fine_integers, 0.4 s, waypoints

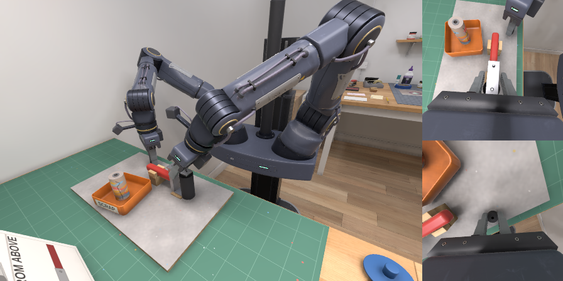R 426 -273 22, 0 0 -100, -49 -87 0, 22. L 497 -86 92, -4 -58 -82, -100 7 0, 37. Base. Camera 814 218 396, -76 -47 -45, -51 86 -4
42591,-27325,2235,-30361,7917,-1,2224,49657,-8601,9209,18004,-19244,5760,3681,0,0,0

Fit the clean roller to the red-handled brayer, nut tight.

42691,-26957,4122,-30451,7795,-69,49,49898,-7828,10969,18034,-19256,5674,3681,19,6,3
